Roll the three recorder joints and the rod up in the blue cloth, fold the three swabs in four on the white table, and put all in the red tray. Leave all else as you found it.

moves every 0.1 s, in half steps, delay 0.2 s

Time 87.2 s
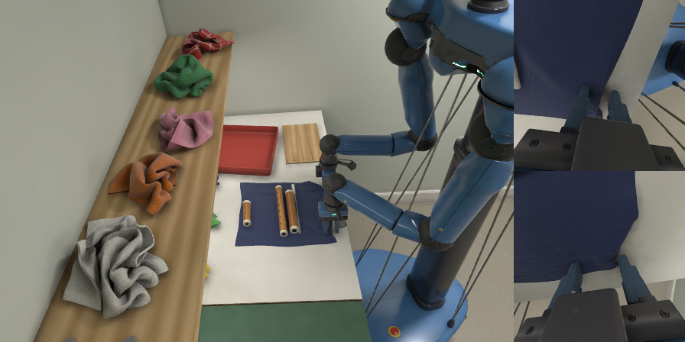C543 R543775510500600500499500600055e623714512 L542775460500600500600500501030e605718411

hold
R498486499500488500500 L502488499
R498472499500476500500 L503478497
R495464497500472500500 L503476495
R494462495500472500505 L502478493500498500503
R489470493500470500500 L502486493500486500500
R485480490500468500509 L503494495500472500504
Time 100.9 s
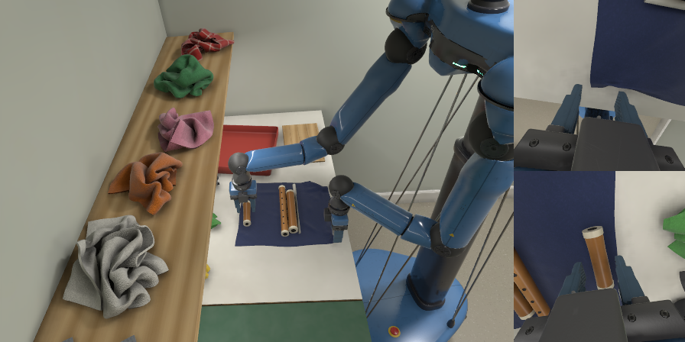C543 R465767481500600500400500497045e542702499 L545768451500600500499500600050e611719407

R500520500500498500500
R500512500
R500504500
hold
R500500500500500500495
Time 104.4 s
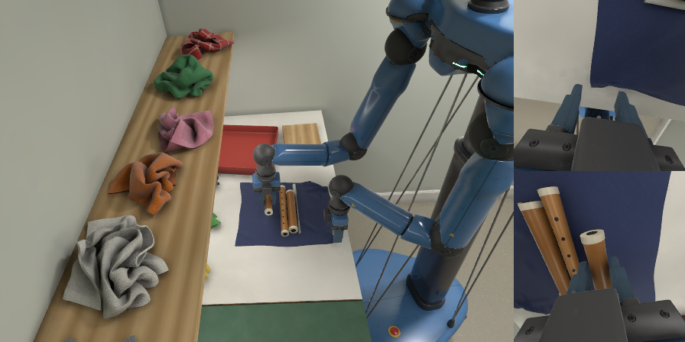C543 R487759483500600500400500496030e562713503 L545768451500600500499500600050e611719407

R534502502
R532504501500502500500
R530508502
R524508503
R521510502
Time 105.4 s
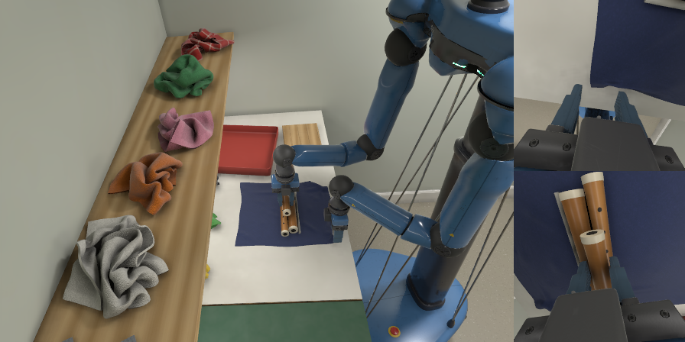C543 R502763484500600500400500497030e578717507 L545768451500600500499500600050e611719407

R500510500
R500508500
R500504500
R500502500
hold
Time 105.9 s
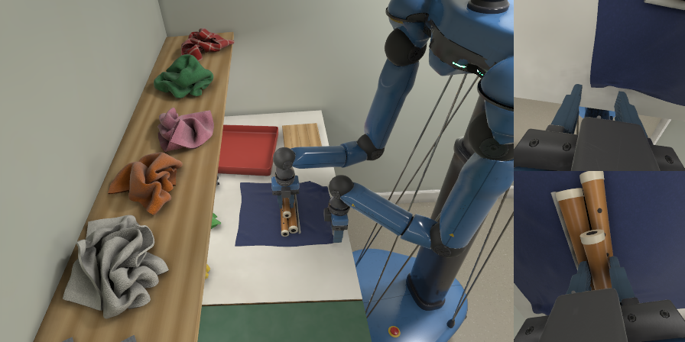C543 R502766484500600500400500497030e578717507 L545768451500600500499500600050e611719407

hold
hold
R500500500500502500510
R500500500500502500507
R502500499500500500500
hold
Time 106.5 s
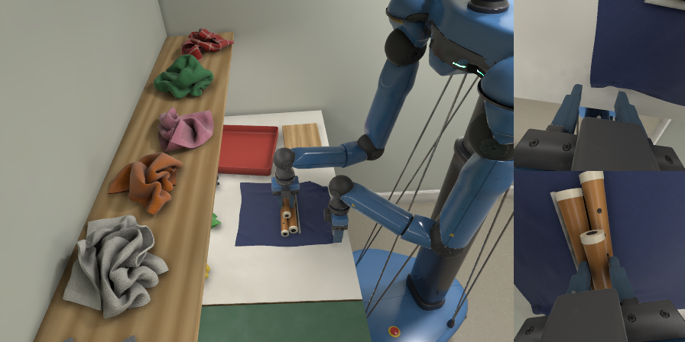C543 R502766484500600500400500497030e578717507 L545768451500600500499500600050e611719407

R500494500
R501486502
R501478502
R500470500
R500468500
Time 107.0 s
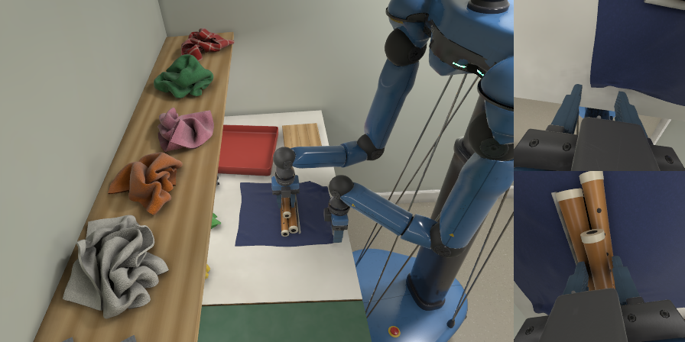C543 R502764484500600500400500497037e578717507 L545768451500600500499500600050e611719407

R500474500
R501482504500506500500
R504490507501520502500
R512496513499528502503
R520498519499530502500
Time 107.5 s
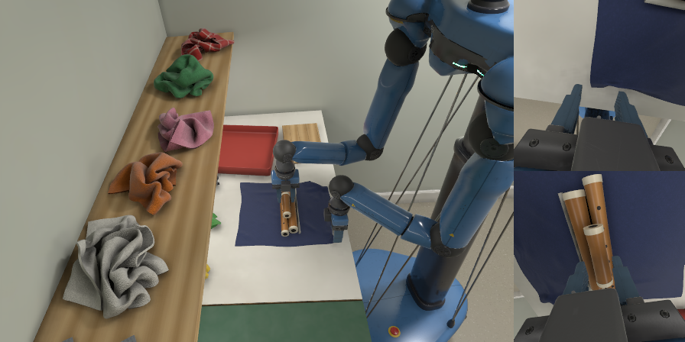C543 R502758485500600500400500499037e577717507 L545768451500600500499500600050e611719407

R528498525499530502504
R532498530499530502500
R535500535499532502505
R538500537499530502500
R537500535499530502500 L500500500501500504500
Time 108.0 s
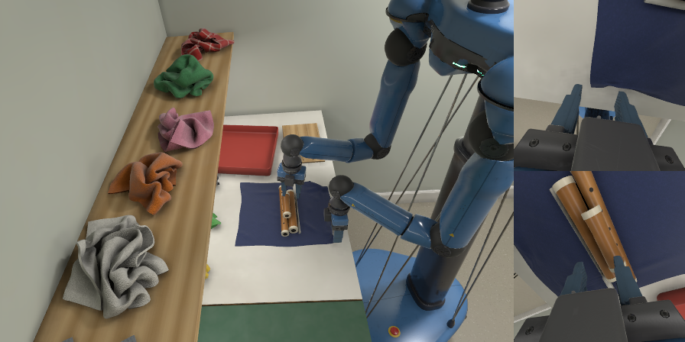C543 R508757490497600499404497527041e585718509 L545768451500600500499500600050e611719407

R539500534501530502500 L500500500501500510500
R537498533501530502500 L498500501500500515500
R533498528499530502500 L496500501499500517500
R530502524499530502503 L494500502499498517500
R530504523499532502500 L492502502500498515500
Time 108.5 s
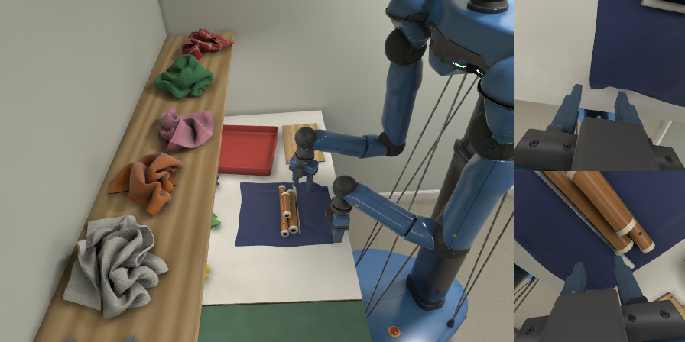C543 R519757500494600499416495554043e599718512 L545769451494600500499500600050e613719405

R530506523499532502504 L490502503501500516500
R530510523496532501500 L491502505499500517500
R531514520496532501500 L493502504499500517500
R531516520498532501500 L492502502501500516500
R531516520498532501500 L492500502501500516500
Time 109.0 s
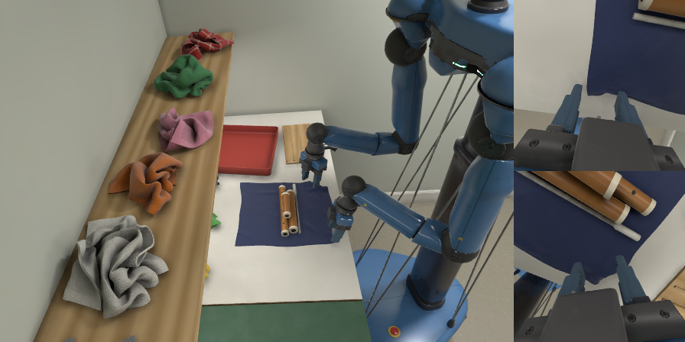C543 R527758507492600499437495577047e610717512 L542769452478598500498500600050e617718402

R528518519497532503500 L494502502500500515500
R528518517497530503503 L494502502498500515500
R526518517498530501500 L496500501499500517500
R521516515498532501500 L499500502500502513500
R518514511497532503500 L500500500
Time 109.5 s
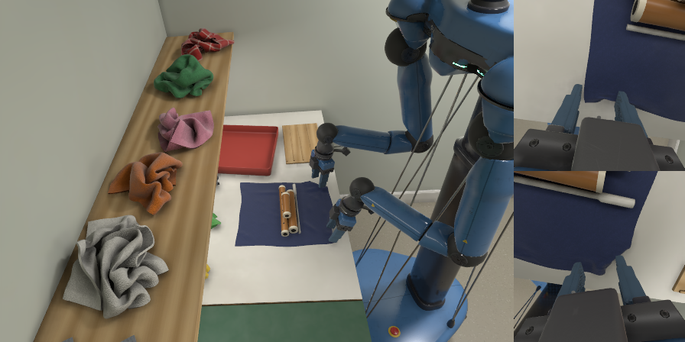C543 R535763512490599499463497593047e621714511 L540770452463593499498500600050e620718398

R515512510497532503500 L500500500501500502500
R511508507498532501500
R505504503498524501500
hold
R500498500500502500500
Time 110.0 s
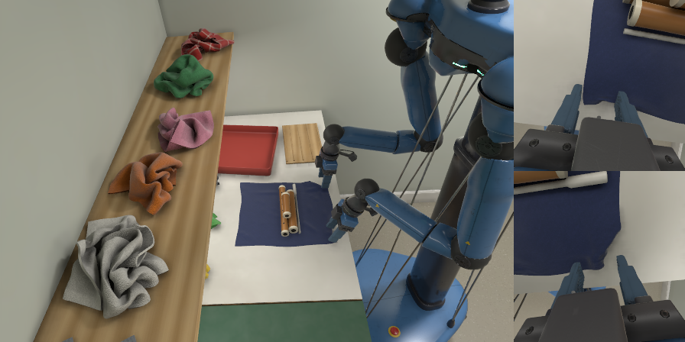C543 R540767515488599500493499600050e627712509 L540770453458591499499500600050e622718397

hold
R500500500
R500502500499500498500 L502500499500500494500
R502502499501500496500 L504500499501500481500
R506504498500500494497 L507502496501500475497
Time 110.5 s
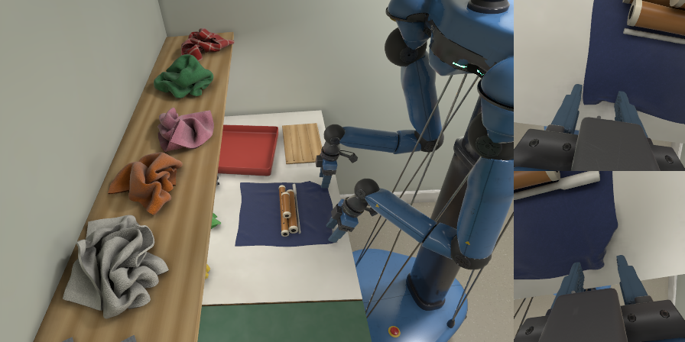C543 R540767515488599500498500600050e627712509 L540770453458591499499500600050e621718397

R510508497500500492500 L510506493500500473500
R512512497500500492500 L515506494500500471500
R512514497500500492500 L515508494500500471500
R510514497500500492500 L513508494500500471497
R506514498500500492500 L511510495500500471500
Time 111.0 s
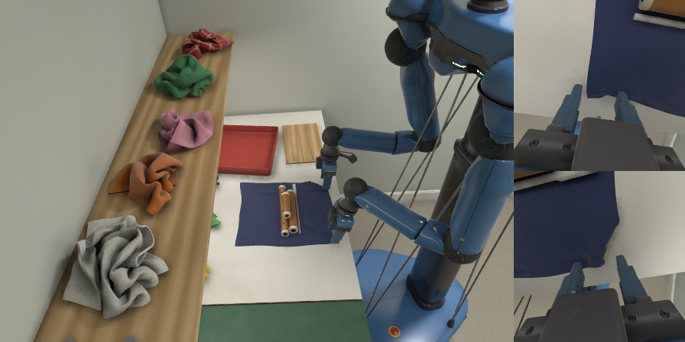C543 R542769514494600500498500600047e626713509 L543771451479598500499500600048e617718402

R504516499500500494500 L505510496502500479500
R502518499 L501512498
R502516499 L502514499499500498500
R502514499 L502512499
R501510502 L500508500
